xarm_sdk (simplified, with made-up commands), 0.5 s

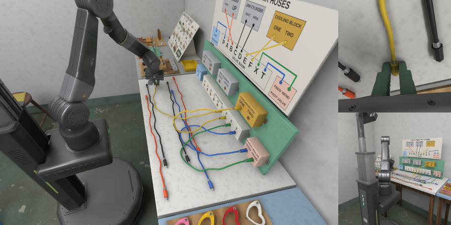R 516 300 816, 19 39 -90, -90 43 0, 12. Base. Camera 278 -635 1439, 24 70 -68, 94 -33 0
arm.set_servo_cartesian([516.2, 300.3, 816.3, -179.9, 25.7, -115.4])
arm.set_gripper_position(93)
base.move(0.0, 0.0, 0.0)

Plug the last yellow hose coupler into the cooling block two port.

arm.set_servo_cartesian([550.1, 242.7, 864.2, -179.9, 26.8, -129.3])
arm.set_gripper_position(0)
